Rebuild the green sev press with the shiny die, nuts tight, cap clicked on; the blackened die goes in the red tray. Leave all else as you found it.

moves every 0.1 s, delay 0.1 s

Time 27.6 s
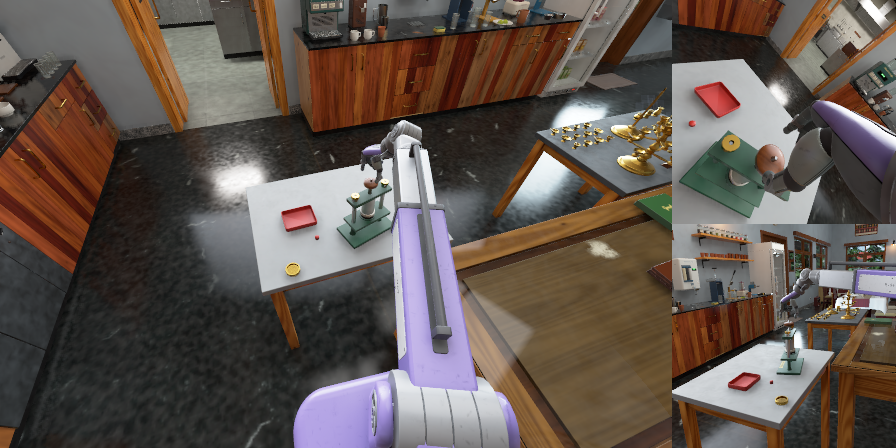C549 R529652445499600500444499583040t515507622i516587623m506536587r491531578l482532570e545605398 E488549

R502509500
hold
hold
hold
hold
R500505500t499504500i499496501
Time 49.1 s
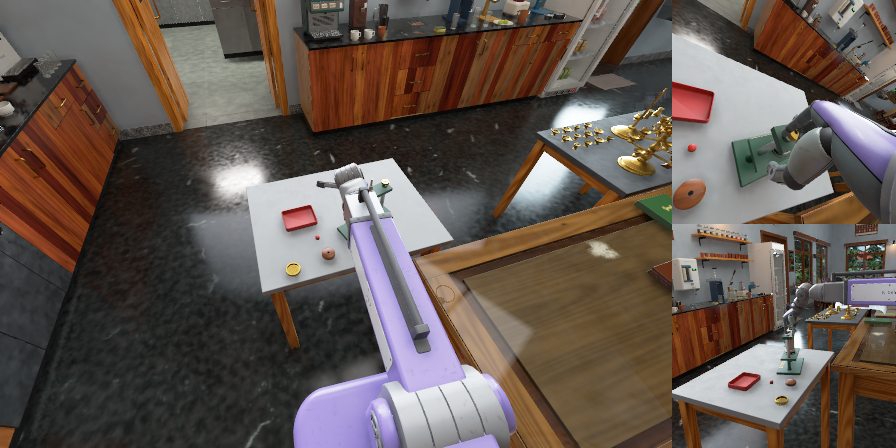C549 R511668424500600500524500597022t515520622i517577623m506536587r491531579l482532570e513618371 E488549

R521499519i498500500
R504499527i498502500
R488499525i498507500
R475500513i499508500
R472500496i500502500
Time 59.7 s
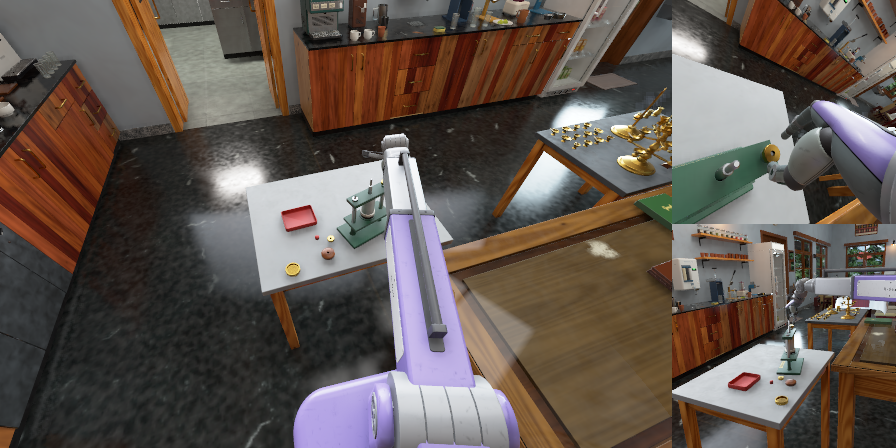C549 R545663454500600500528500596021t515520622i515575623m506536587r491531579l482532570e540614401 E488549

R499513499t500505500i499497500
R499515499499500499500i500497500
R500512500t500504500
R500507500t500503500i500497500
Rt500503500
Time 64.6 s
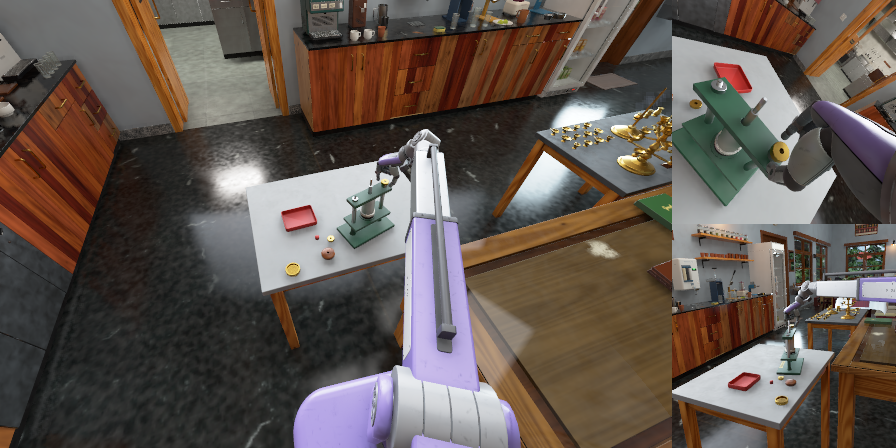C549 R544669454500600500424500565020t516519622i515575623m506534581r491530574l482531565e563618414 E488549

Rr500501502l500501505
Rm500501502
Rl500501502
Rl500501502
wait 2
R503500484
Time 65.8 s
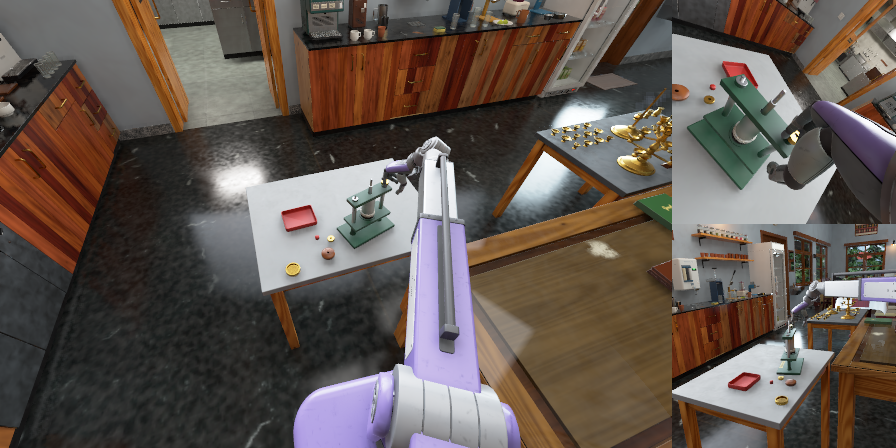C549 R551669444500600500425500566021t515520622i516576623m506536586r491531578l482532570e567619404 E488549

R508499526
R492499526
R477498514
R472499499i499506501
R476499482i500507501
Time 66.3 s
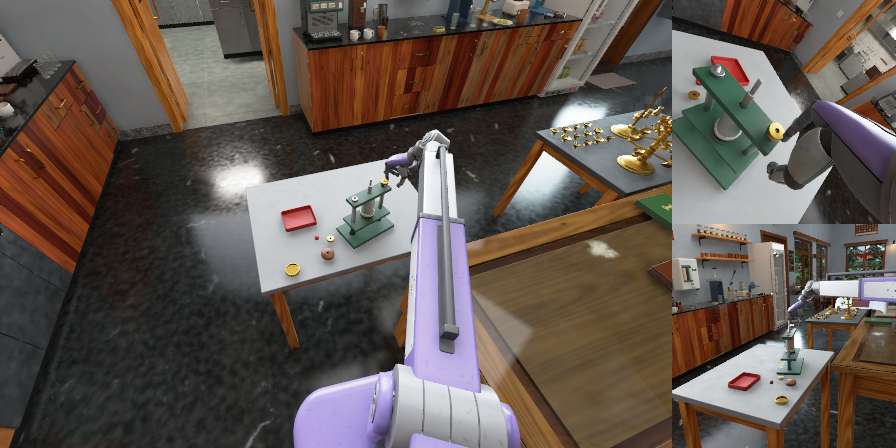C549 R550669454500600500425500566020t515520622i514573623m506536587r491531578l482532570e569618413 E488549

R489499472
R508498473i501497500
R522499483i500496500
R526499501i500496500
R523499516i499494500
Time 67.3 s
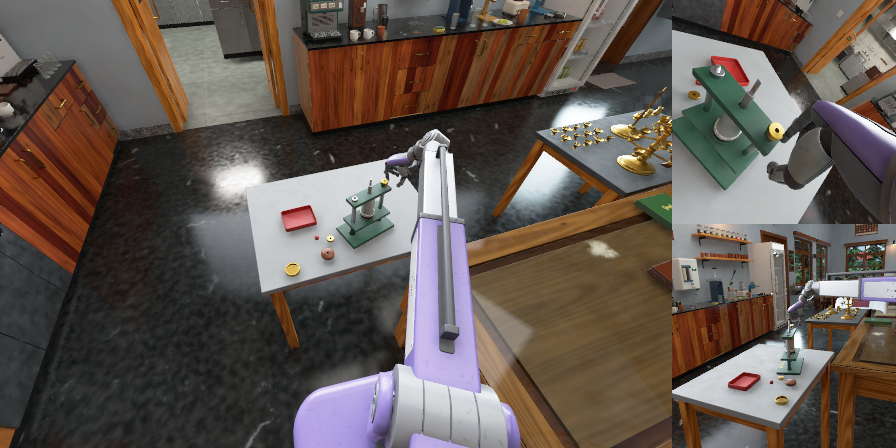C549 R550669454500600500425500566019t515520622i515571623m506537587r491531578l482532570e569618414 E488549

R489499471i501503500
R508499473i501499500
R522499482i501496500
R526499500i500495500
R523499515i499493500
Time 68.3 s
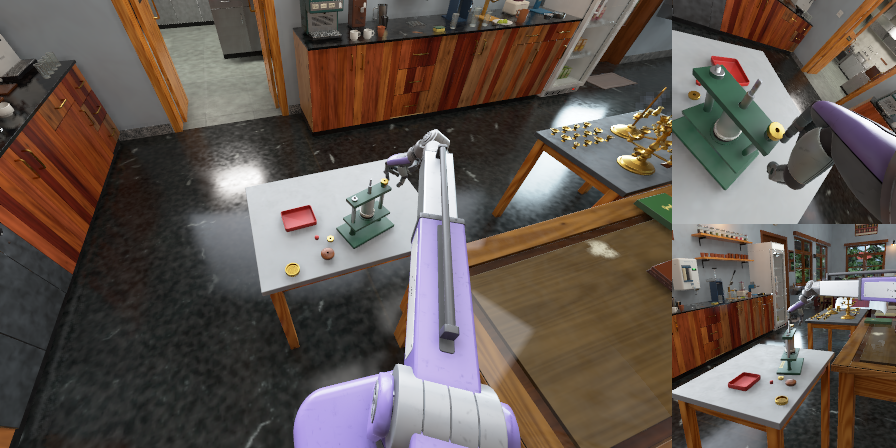C549 R550669454500600500425500566019t515520622i515571622m506536587r491531578l482532570e569618414 E488549

R488499471
R508498472
R522499482i501496500
R527499500i501494500
R523500516i499492500
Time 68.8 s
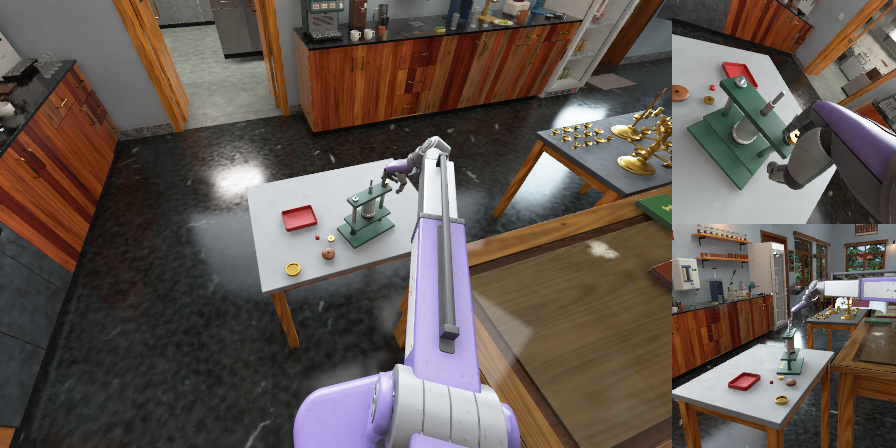C549 R550669444500600500424500565024t515520622i517580623m506537587r491531578l482532570e567618405 E488549

R509500526i498496500
R492500526i498500500
R475499516i499503500
R467499506i498508501
R473499499i499509501
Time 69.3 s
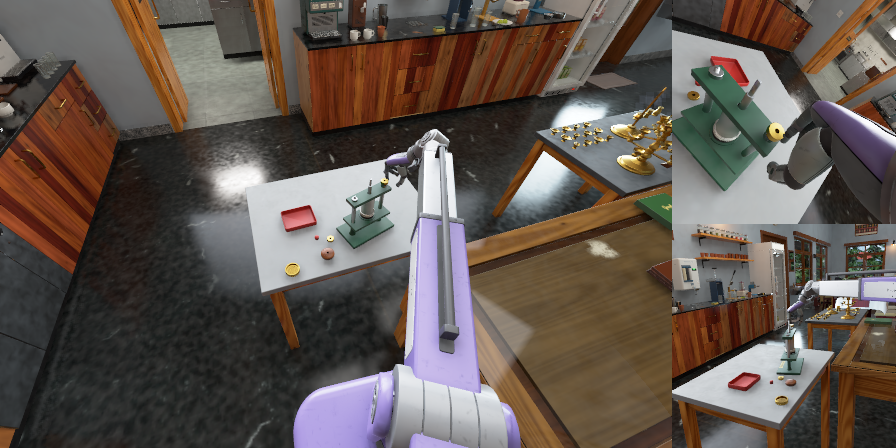C549 R549669455500600500425500566018t515520622i515570623m506537587r491531578l482532570e568618414 E488549

R488499497i500505500
Ri501501500
Ri501499500
hold
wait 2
R502498484
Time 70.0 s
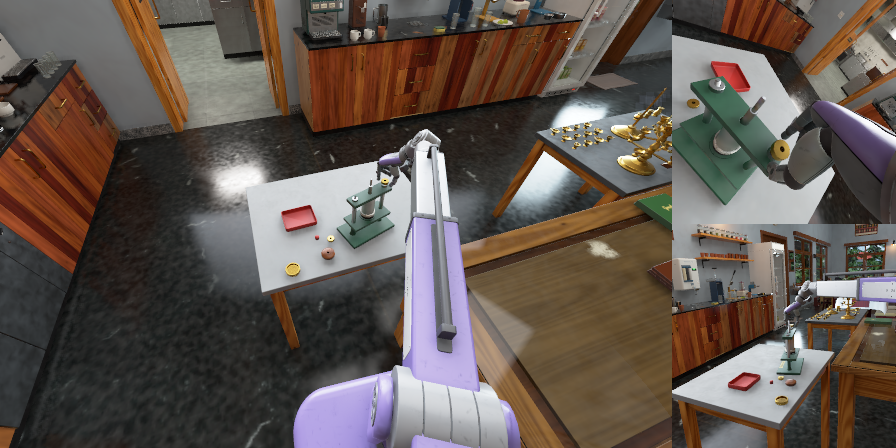C549 R544669454500600500425500566021t515520622i515575623m506537587r491531578l482532570e563618414 E488549

R505497471
R515497470
R524498482
R527499500i499498500
R523499516i499497500
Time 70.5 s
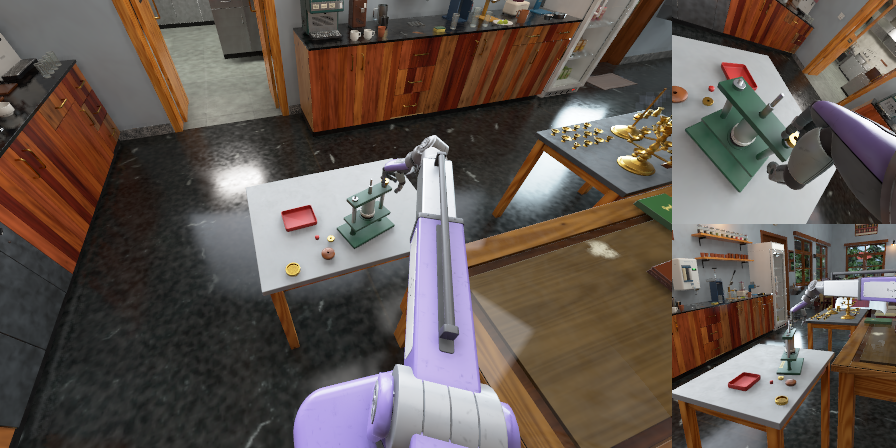C549 R551668444500600500425500566022t515520622i516576623m506537587r491531578l482532570e570618405 E488549

R508499526i498499499
R491499525
R477499514i499502500
R472499499i500506500
R477499482i500507501
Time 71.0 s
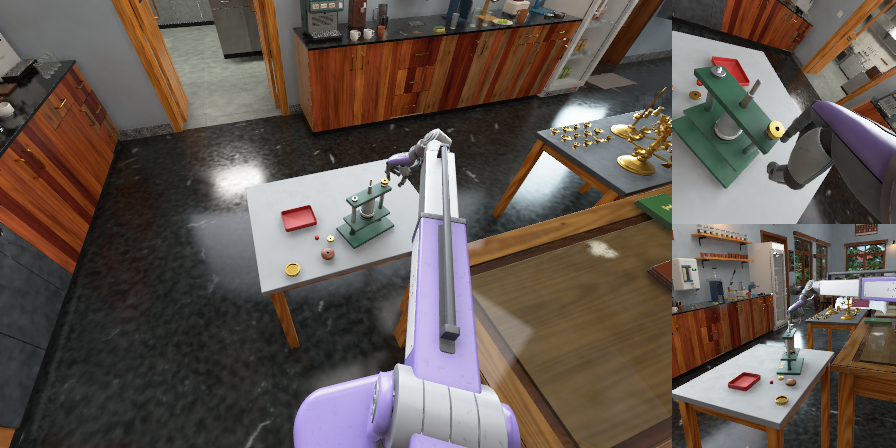C549 R551668454500600500425500566018t515520622i515569622m506537587r491531578l482532570e569618414 E488549

R490499471i501501500
R509499474500500500500
R522500483i501496500
R527500501i500495499
R523499515i499494499
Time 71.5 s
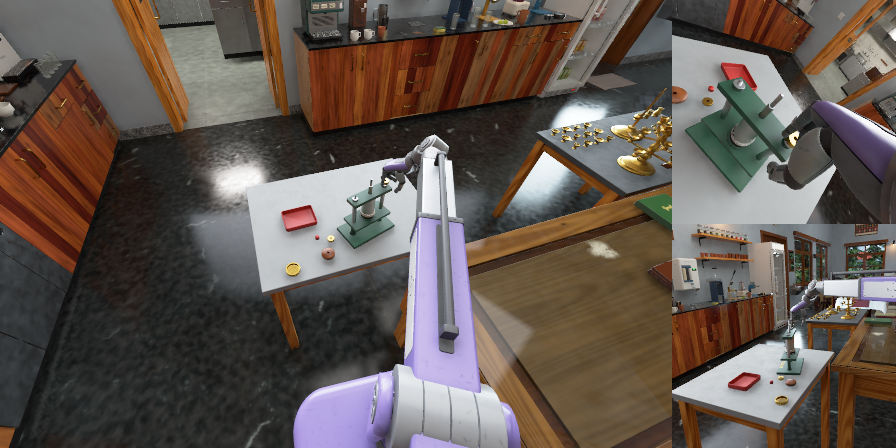C549 R549668445500600500425500566024t515520622i516580623m506536587r491531578l482532570e567618405 E488549

R509499526i498498499
R492499526
R478499514i499504501
R472499499i499508501
R477499483i499508501
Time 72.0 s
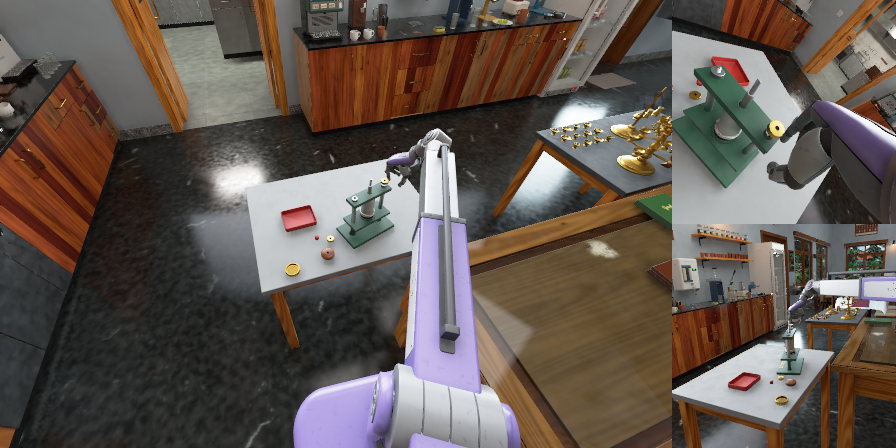C549 R551668454500600500425500566018t515520622i515569622m506536587r491531578l482532570e569618414 E488549

R490499472i501502500
R508499473i501498500
R522499483i501496500
R527500500i500496500
R524500515i498493500
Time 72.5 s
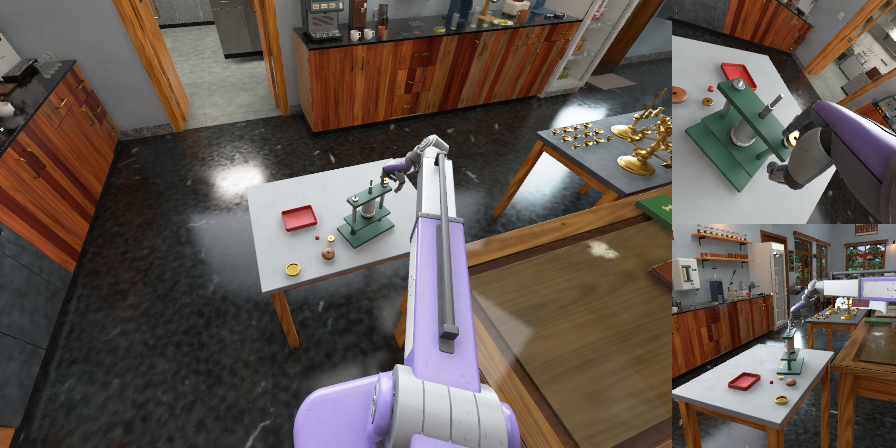C549 R549668445500600500425500566024t515520622i517581623m506537587r491531578l482532570e567618405 E488549

R509500527i498497500
R491499527i499499500
R475499516i500501500
R468499505
R476499498i500502500
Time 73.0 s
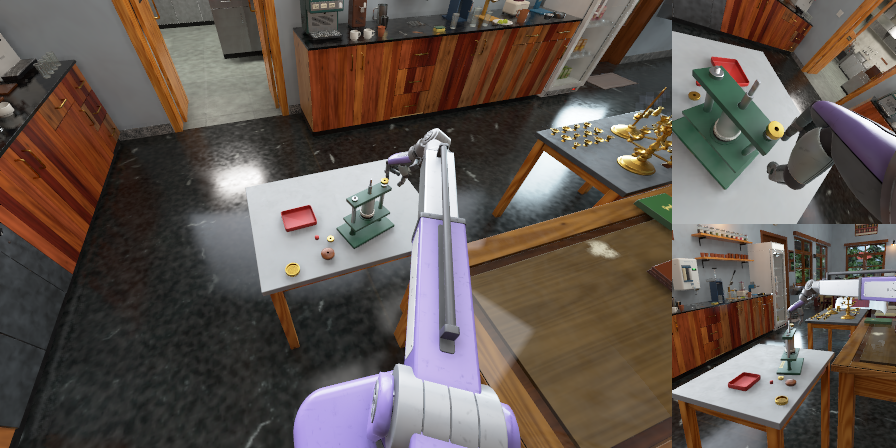C549 R550668454500600500425500566020t515520622i515573623m506536587r491531578l482532570e568618414 E488549

hold
hold
Rt500502500i500497500
R500500499t500505500i500494500
Rt500505500i500494500
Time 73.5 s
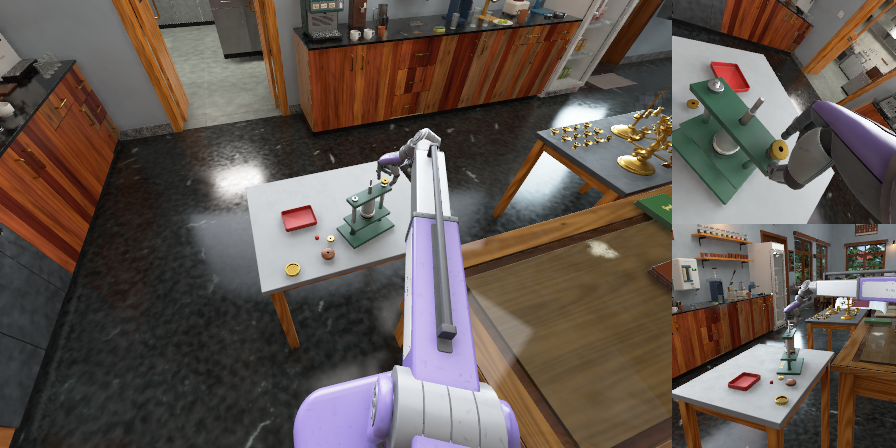C549 R544668454500600500425500566020t515520622i515574623m506536587r491531578l482532570e563618414 E488549

Rt500505500i500493500
Rt500505500i501493499
Rt500505500i501494499
Rt500501499i500499500
Rt500506498i500494499m500499499r500499498l500500499
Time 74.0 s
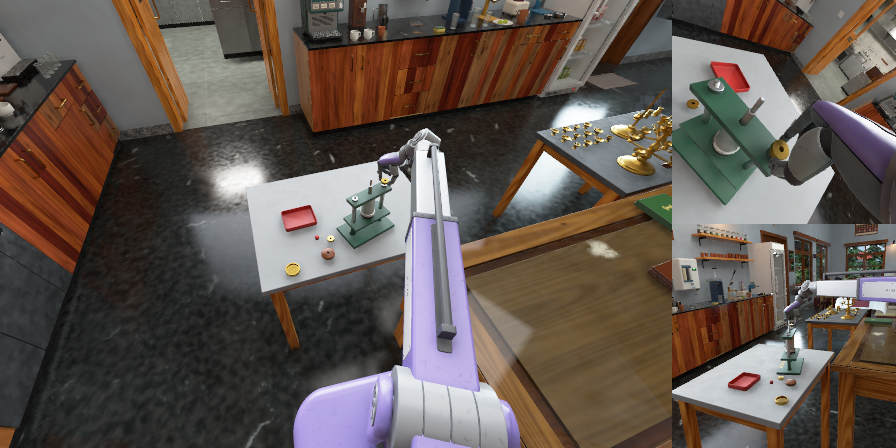C549 R544668454500600500425500566010t515526623i515566623m506536587r491531578l482532570e563618414 E488549

Rt501511496i501489498m500498496r500499496l501499497
Rt501514496i502486497l502499496
Rm500498496r500499496l502499496
Rm501498496r500499496l502500496
Rm501498496r500499496l501499496
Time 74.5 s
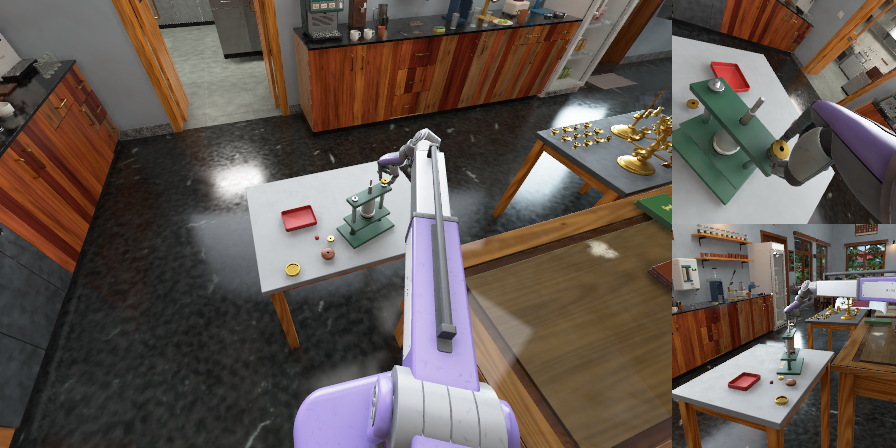C549 R544668454500600500425500566007t515527622i515565623m506534583r492530575l483531566e563618414 E488549

Rm500499496r500499496l501499496
Rm500499496r500499496l500499496
Rm500499496r500499496
Rm500499496r500499496l500500498
R500498499m500499496r500499496l501501498
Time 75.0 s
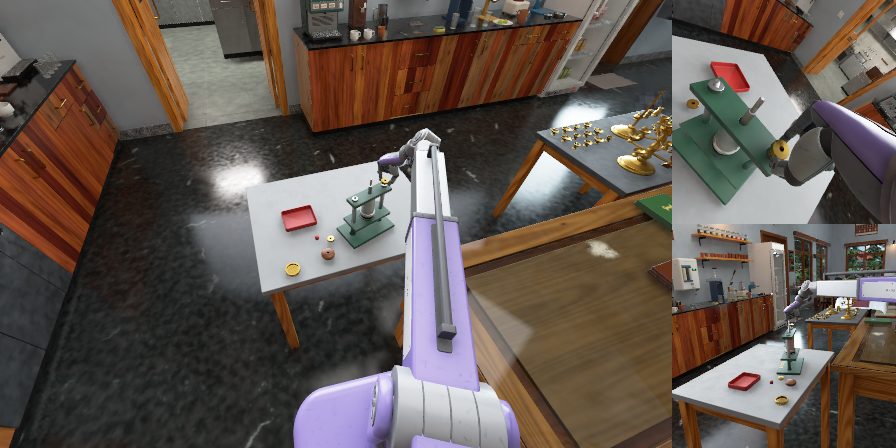C549 R544668454500600500425500566006t515527622i515565623m507532576r492529569l483530559e563618414 E488549

R500497499
R500496499t502513496m500500497r500500497l500501499
R501496499
R501497499
Rm500501498r500501497
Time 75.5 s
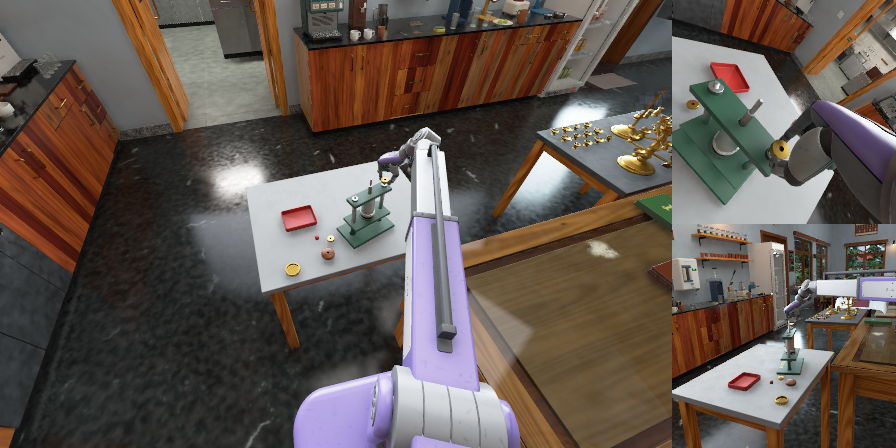C549 R544667454500600500425500566006t516527622i515565623m507532572r492528566l483531557e563617414 E488549

R500498499
hold
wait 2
R500490499
R501483499
R507485500500501500500
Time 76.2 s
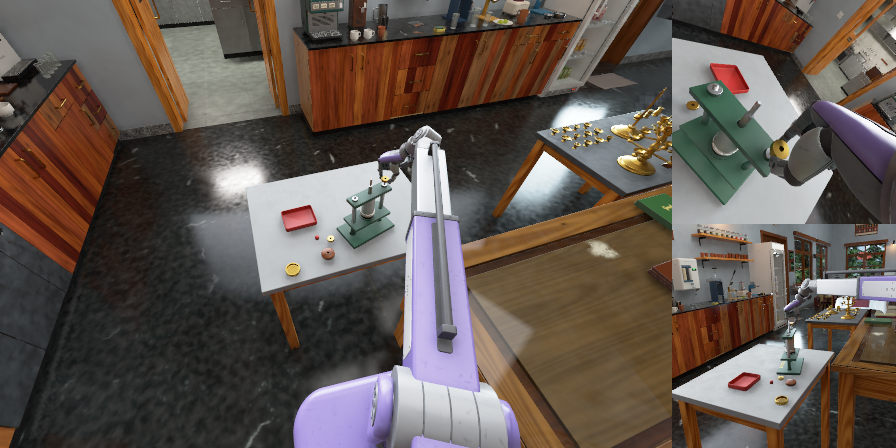C549 R544665454500600500425500566007t516527622i515565623m507533570r492529564l483531557e563616414 E488549

R515494502500503500500
R527509504500505500500
R537523506500507500500
R543534507500509500500
R543540507500509500500
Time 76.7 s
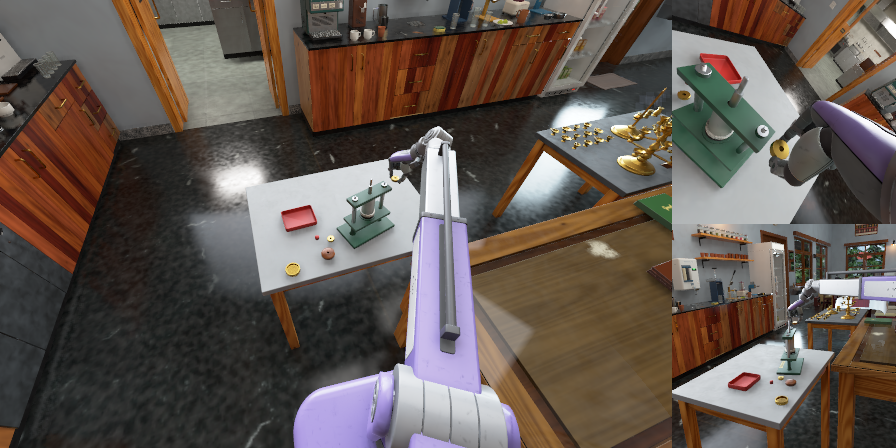C549 R556669457500600500430500572007t516527622i515565623m507533570r492529564l483531557e571617415 E488549

R540543506501508500500
R536545506501507499500
R533549505500507499500
R530551505500506499500
R524554503500505500500
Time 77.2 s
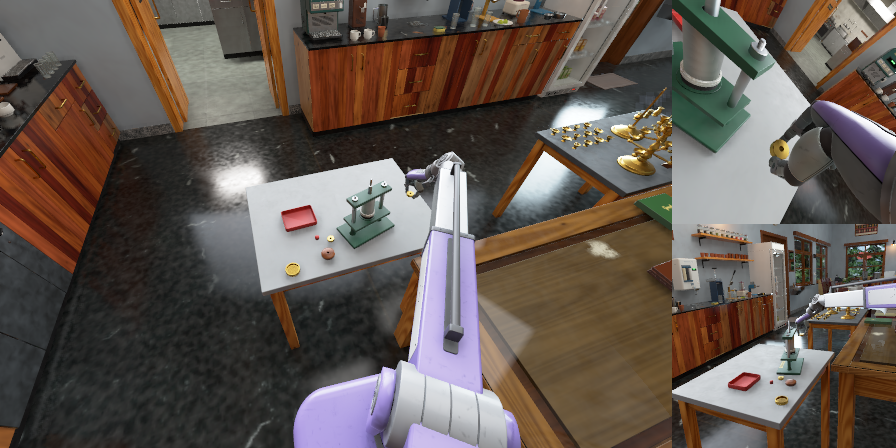C549 R575693460500600500441500581007t516527622i515565623m507533570r492529564l483531557e586637416 E488549

R518554502
R510552501501502499500
R504546500t500512496
R501534499
R500521499500500500500t500509498i501490498
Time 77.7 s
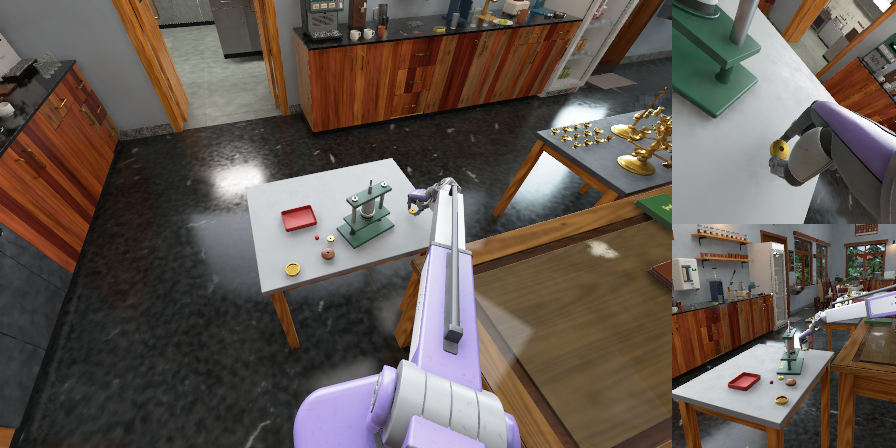C549 R582719461500600500444500583007t515527622i515565623m507533570r492529564l483531557e592661417 E488549

R500510499t500503499i500497499r500500499
Rt501500500i500501500r500500501l500500501
Rt501500500r499500500l499500500
Rt501499500i500501500r500500499l500500499
Rt500499500r500500499l501500500
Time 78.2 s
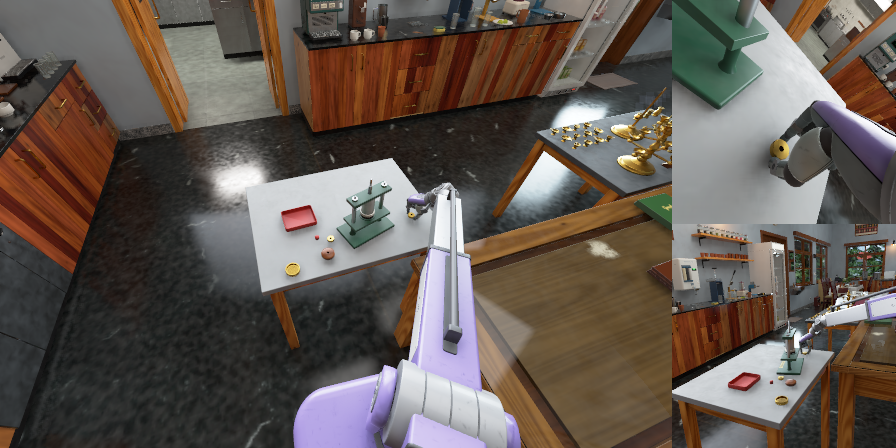C549 R582724461500600500444500583009t516526622i515567623m507533570r492529565l482531557e592666418 E488549

Rt500497500i500503500l501500500
Rt500494500i500507500m500500504r500500503l500500502
Rm500501506l500500508
R500495500i500505500m499502511r499501509l500499508
R500490500t500499500m500501505l500501507
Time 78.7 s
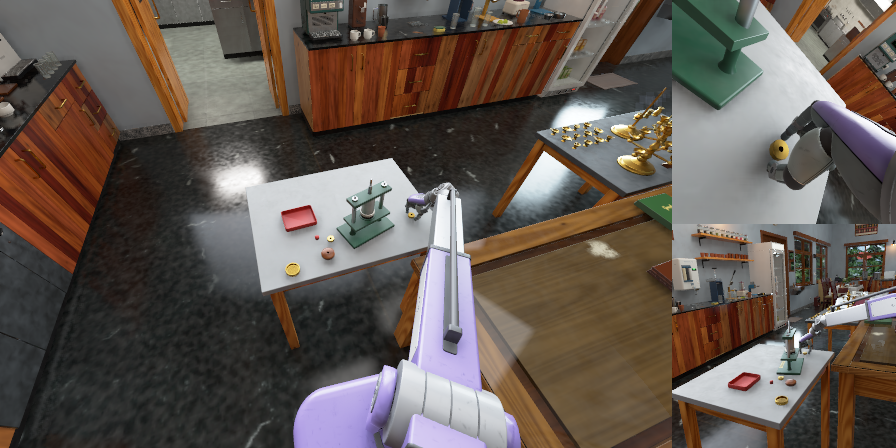C549 R582723461500600500444500583019t516520622i515574623m507534577r492529569l482530562e592666418 E488549

R500485499m500500507l500501503
R499484499t499500500m500501506r500501503l500501502
R500487499r500501503l500501502
Rr500501503l500501502
R500498499m500501502r500501503l500501505
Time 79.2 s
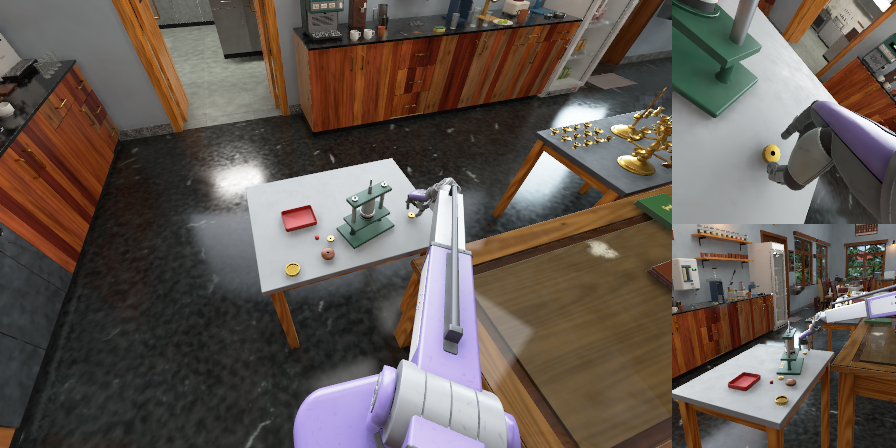C549 R582717461500600500444500583020t515520622i515575623m507535585r491530576l482532566e592661417 E488549

Rm500501502
hold
Ri500501500l500500501
Rt500495501i501506500m499504507
Rt500486502i502516499m498518523
Rt500477501i505523497m497545534
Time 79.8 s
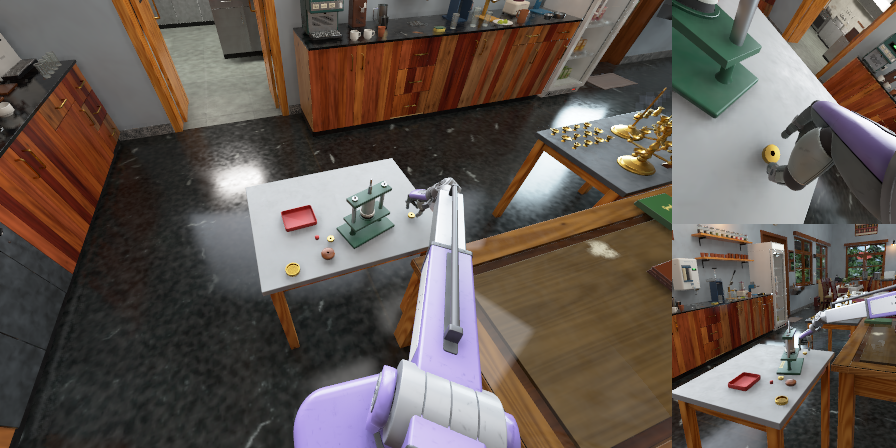C549 R582717461500600500444500583026t515517622i516579623m506538591r492531579l482532570e592661417 E488549

Rt500476499i505522496m498554528
Rt500483498i506514497m502550513
Rm503530502
hold
Ri501500500
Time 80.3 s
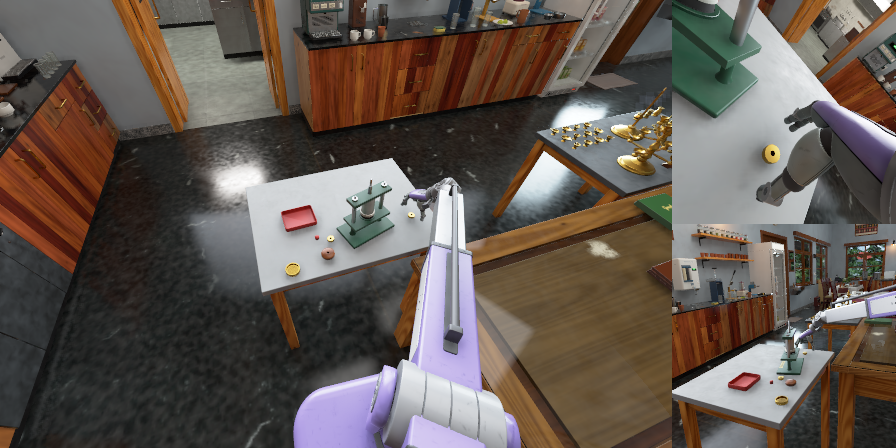C549 R582718461500600500444500583093t515491622i523604619m506602623r492531579l482532570e592661417 E488549

R500495499t500503500i500498501m500497500
R499482499t500507500i500495502m500493500
R497468498t500510500i500492503m500490500
R492455496t500510500i500490503m500489500
R487447495t500511500i500490502m500489500
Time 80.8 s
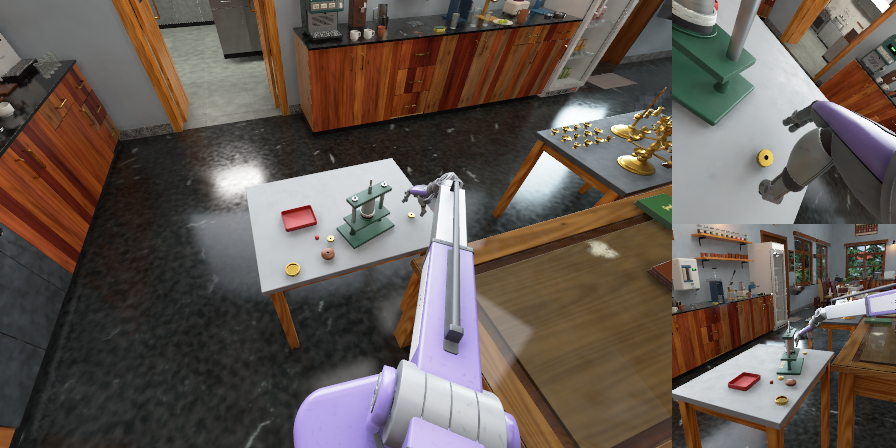C549 R581709461500600500444500583083t515498622i524597621m506596623r492531579l482532570e591655417 E488549

R482445493t500505500i500493501m500495500
R478447492t500503500m500496500
R474449490t500502500i500497500
R470451490
R467453489t500499500i500497501r500500499
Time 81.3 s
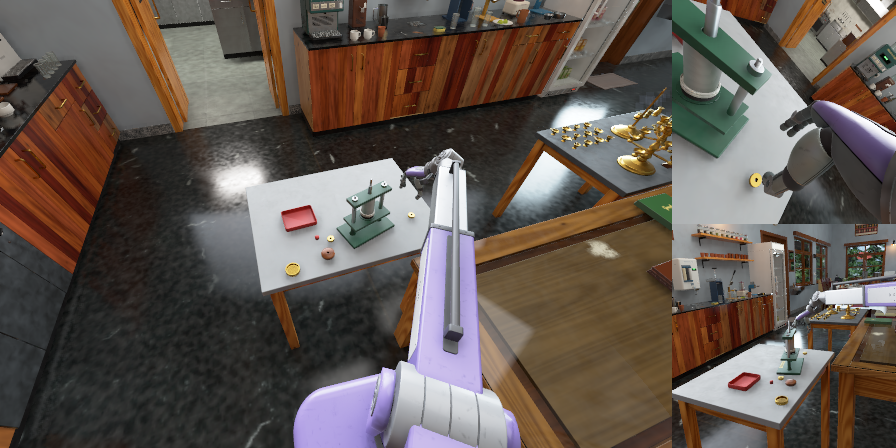C549 R570683457500600500444500583066t515507622i524588623m506587623r492531579l482532570e583632413 E488549

R465455488t500504500i500496501m500496500r500500498l501500499
R463458487t500502500i500499500m500499500r500500499l500500501
R461461486i500501500l500500501
R459463485m500502500
R457465485
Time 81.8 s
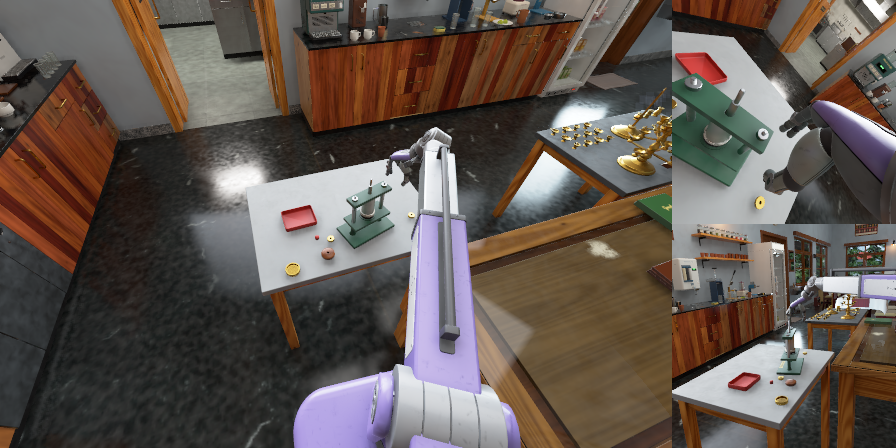C549 R551661451500600500444500583062t515509622i524586623m506586623r492531578l482532570e566613406 E488549

R456468485
R459475486
R467485488
R477496491
R488507495
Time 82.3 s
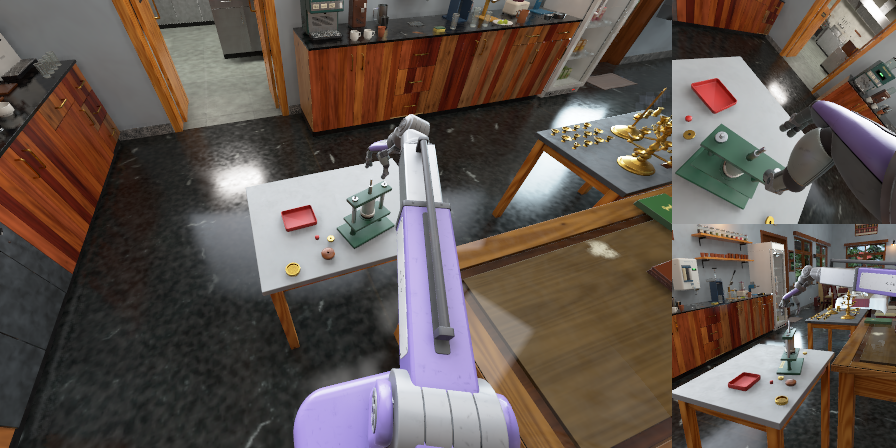C549 R532649445501600500444500583063t515509622i524587623m506587623r492531578l482532570e549601399 E488549

R497513498
R501510500
hold
hold
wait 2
R501505499500501500500
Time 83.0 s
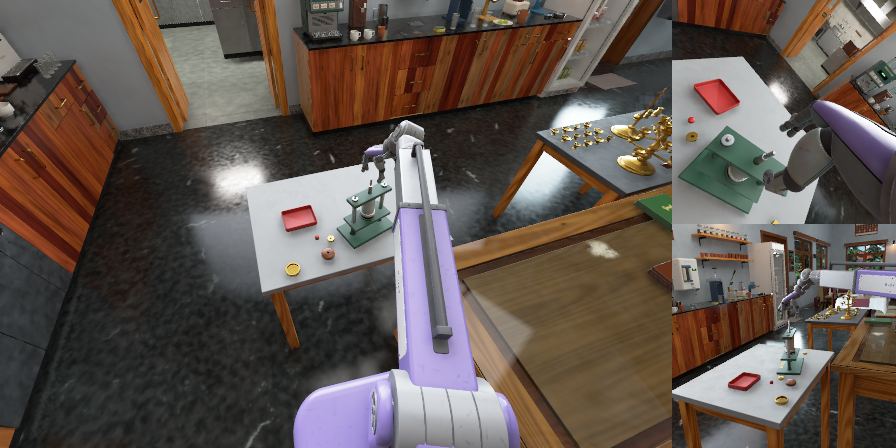C549 R530653444500600500444500583063t515509622i524587623m506587623r492531578l482532570e546605398 E488549

R502512499
R501522499
R501528499t500502500i500502500m500498500
R500535499t500505500i500499500m500495500
R501536499
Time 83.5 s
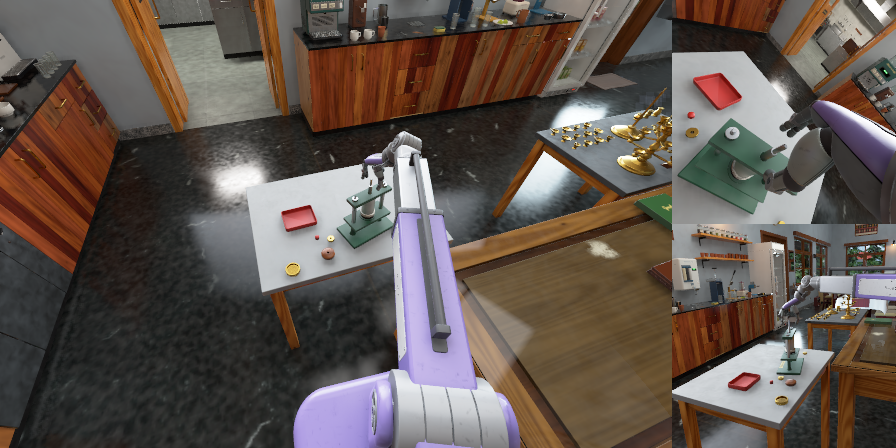C549 R530663444500600500445500583062t515510622i524587623m506586623r492531578l482532570e546612398 E488549

R500532499i500497500m500495500
R500525499i500497500m500495500
R500514499t500501500i500497500m500495500
Rt500501500i500497500m500499500
Rt500502500
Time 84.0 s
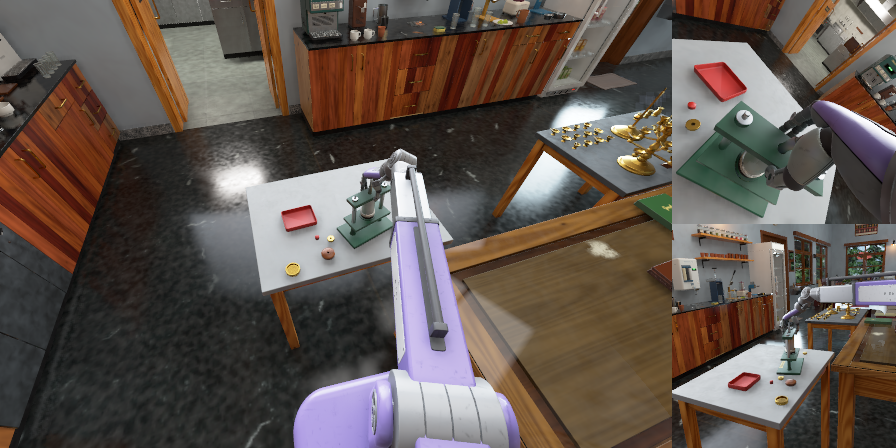C549 R530676444500600500445500583052t515514622i523583623m506580623r492531578l482532570e546624398 E488549

Rt500503500i500498500
Ri500498500
Rt500498500i500498500
Ri500498500
Rt500504499i500500499m500496499
Rt501515497i500495500m500491498r500499496l501500497
Rt502524494i499490500m499487497l502499496
Rt502524494i499489500m499486497r500499496
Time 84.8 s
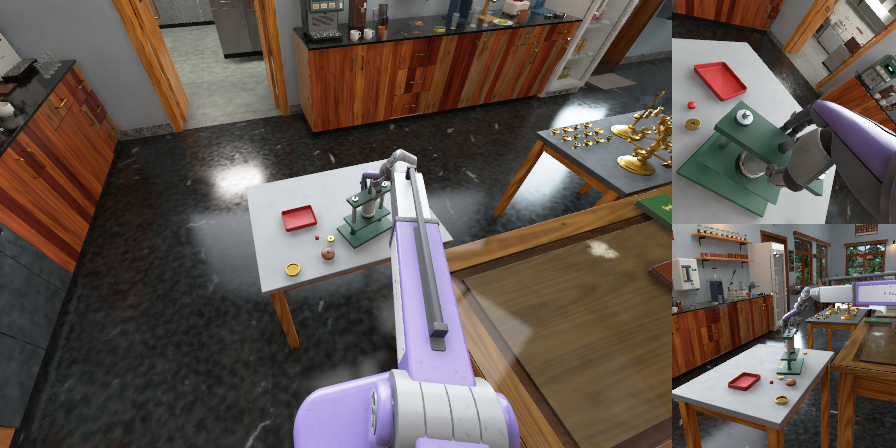C549 R530676444500600500445500583047t515517622i524580623m506580623r492531576l482532568e546624398 E488549

Rt502524494i499488499m499485496r500499496l502499496
Rt502524494r500499496l501499496
Rr500499496l501499496
Rr500499496l501500496
R501495499r500499496l501500497
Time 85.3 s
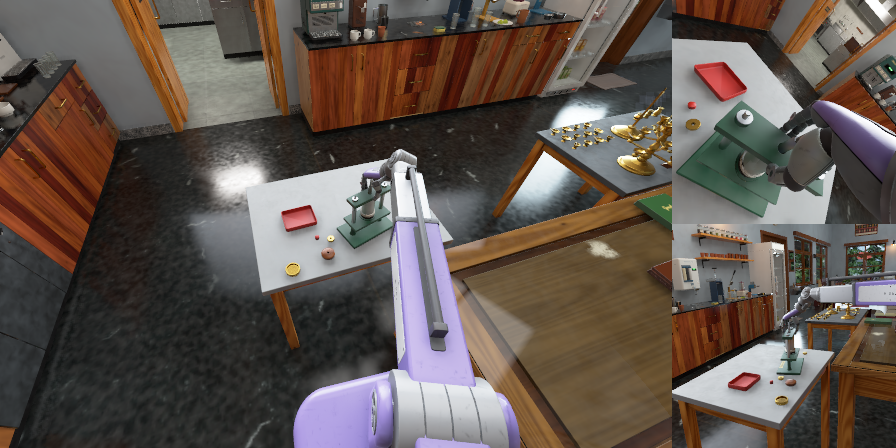C549 R530676444500600500445500583047t515517622i523579623m506579623r492529571l483530562e546624398 E488549

R501487499r500499496l501500497
R501473499t502525493r500499496l500500498
R500459499
R501450499t501525493m500486497r500500496l500501499
R501448499t501521494i499489498m500486497l500501499
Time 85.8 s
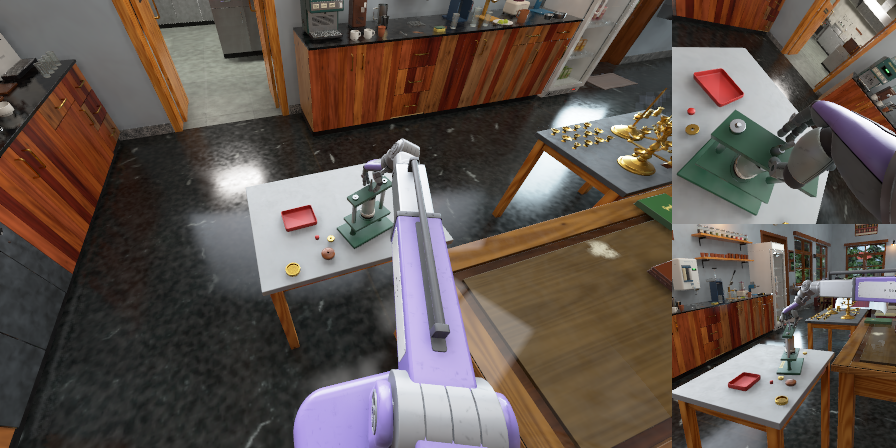C549 R530664444500600500445500583022t517534618i523571623m506569620r492528567l483530558e546617398 E488549

R505457499t501510498i500491499m500491499
R511471497t500507499i500492499m500492499r500501498
R510487497t498484507i501508502m501508504r499501502l501500504
Rt498485507i501507502m501507504r499503513l499502514
R500499499t498491505i501502501m500502503
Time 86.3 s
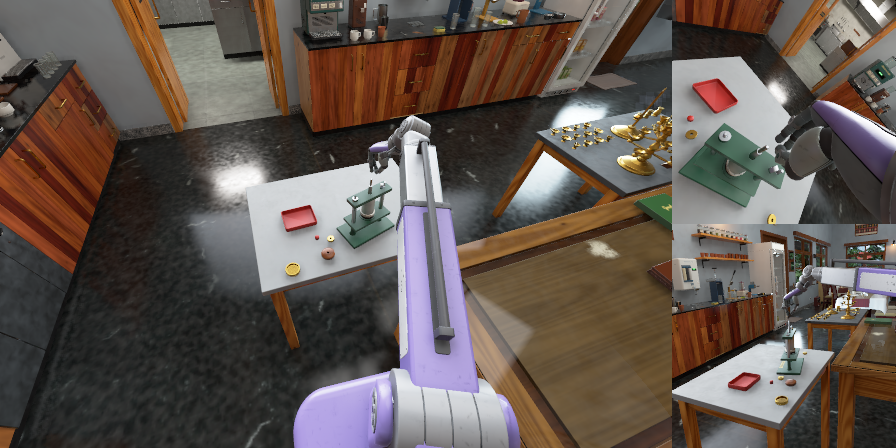C549 R533649444500600500445500583010t516539619i523566623m506563621r492529566l483531559e549602398 E488549

R500499499t499502502i500494500m500497501
Rt500505500i500493499m500495500
Rt500505500i500495499m500495500
Rt500504500i500496499m500495500
Rt500503500i500498500m500495500
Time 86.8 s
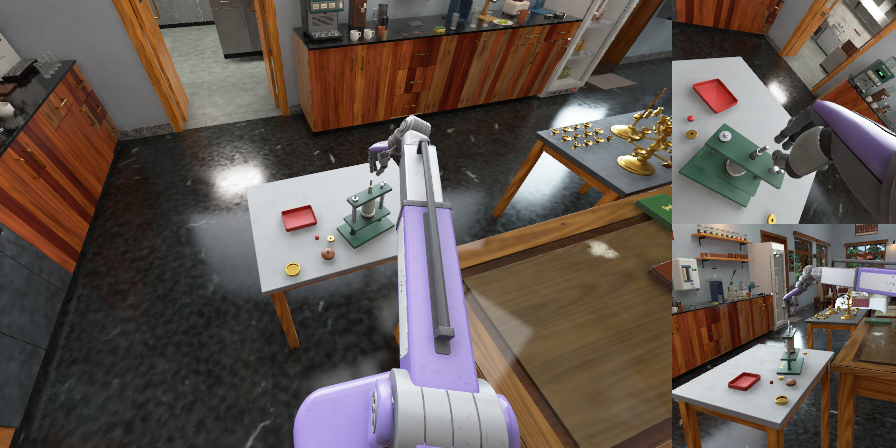C549 R533649444500600500445500583007t515538622i524561622m506559623r491532578l482533570e549601398 E488549

Rt500503500m500495500
Rt500504500m500495500
Ri500498500m500496500
Rt499501500i500501500m500497500
Rt499489503i500512502m499494496
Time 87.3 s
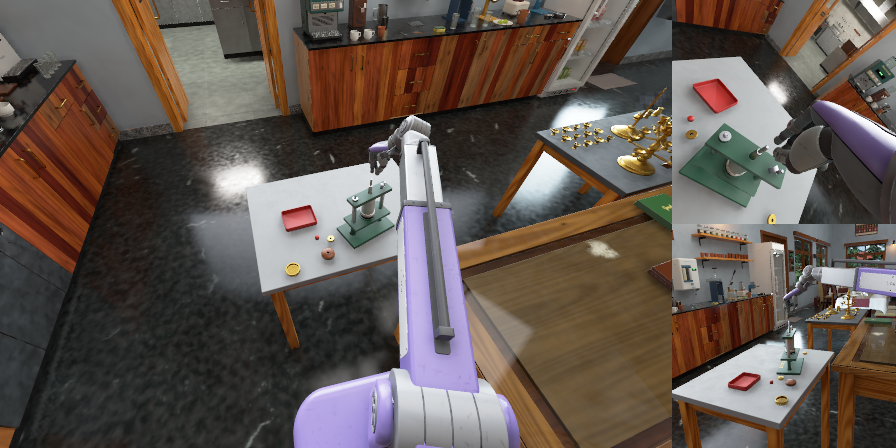C549 R533649444500600500445500583000t515543622i524559622m506553623r491532578l482533570e549601398 E488549

Rt499473504i498528501m498487484
Rt498457501i495537498m499485473
Rt501460498i493530496m500490471
Ri495519495m501497483
Rt501485497i496509497m501500493
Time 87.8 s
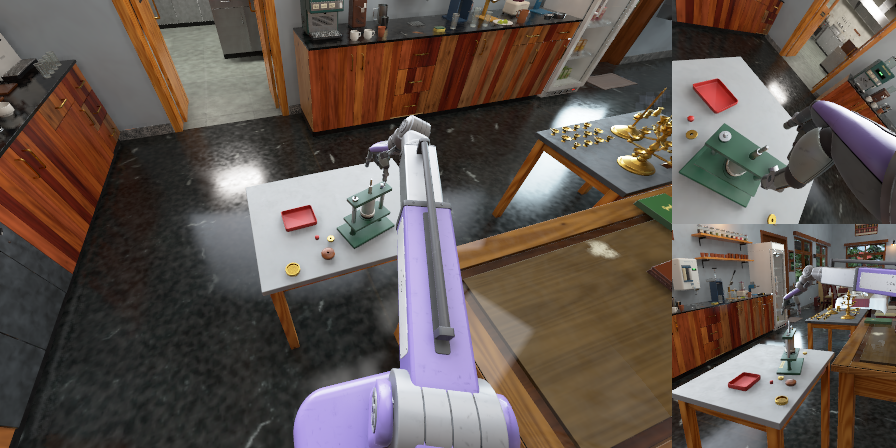C549 R533649444500600500445500583053t514499624i518598621m505536594r491532578l482533570e549601398 E488549

Rt500494498m501500496
Rm501500496
R502500500500503500500t500503499i500496501
R504501503501510498500t500507500i500493502
R505502504501515497500t500510500i500491503
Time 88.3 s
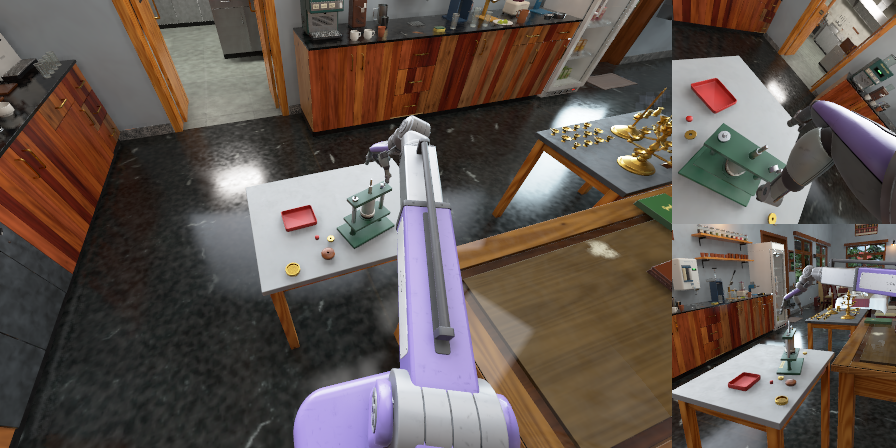C549 R533649444500600500448500585062t515492622i515601619m507536587r491532578l482533570e549601398 E488549

R505502505501517497500t500511500i500493502
R506503505501518497500t500511500i500494502
R507504506501519497500t500511500i500493501
R507505506501519497500t500510500i500491501
R506506506501519496500t500508500i500490501
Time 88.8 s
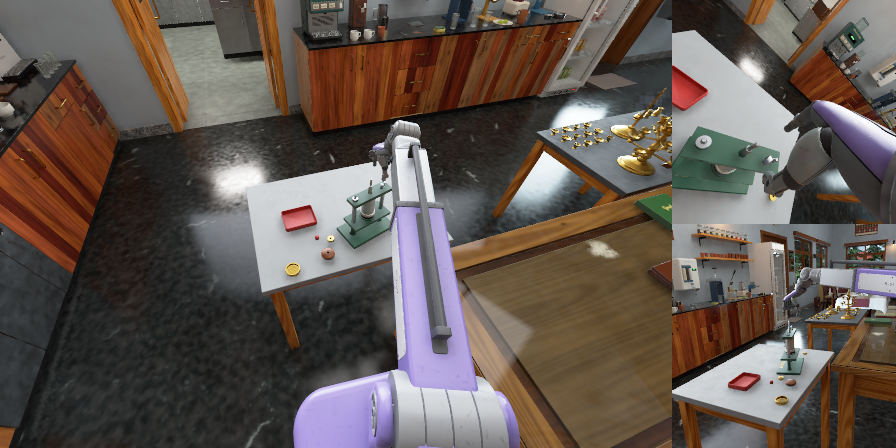C549 R537651447506600500477501597039t515508622i516589622m507536587r491532578l482533570e543603396 E488549

R506507505501518496500t500506500i500491501
R506508505501518496500t500504500i500491500
R506510505501518497500t500504500
R506512505501517497500t500505500
R505513504500514497500t500506500i499496500
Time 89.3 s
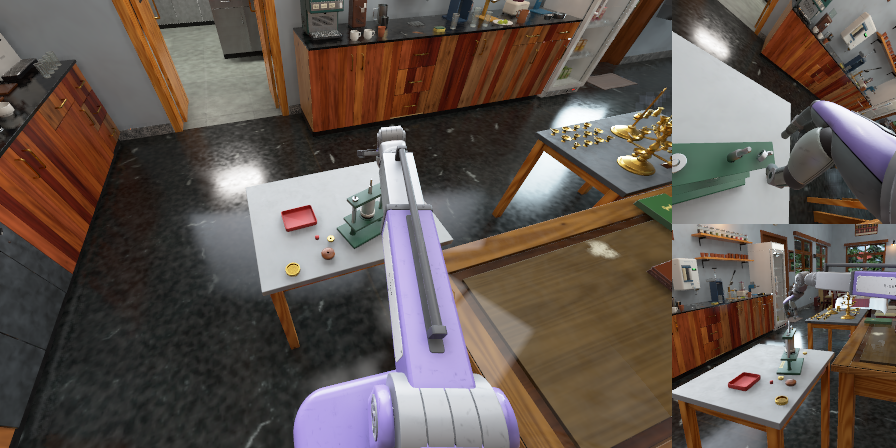C549 R540656450511599498509501600024t515517622i516576623m507536587r491532578l482533570e536607398 E488549

R504514503500511498500t500498499i500496500m500500499l501500500
R503514502500507499500t501506498i501488499m500499497r500499497l501499498
R502514501500503499500t500498500i500501500m499500500r500499500l501500501
R501511499500501499500t500500501i500502500l500500501
R500506499t499501501i499504501r500500501
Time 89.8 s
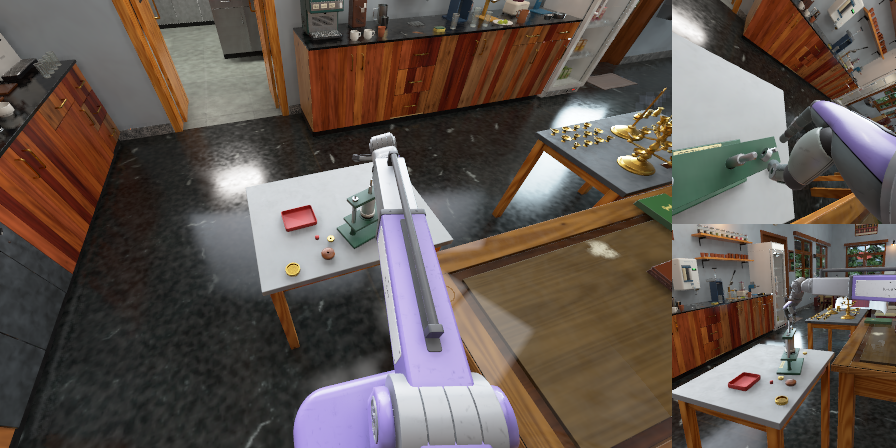C549 R541664452514599497523500597018t515520622i516571623m506536586r491531578l482532570e532614400 E488549

Rt500507499i500494500m500500499r500500499l501500500
Rt500502500i500501500m501500500r500501500l500500501
Ri500501500
Rt500499500m500500501
hold
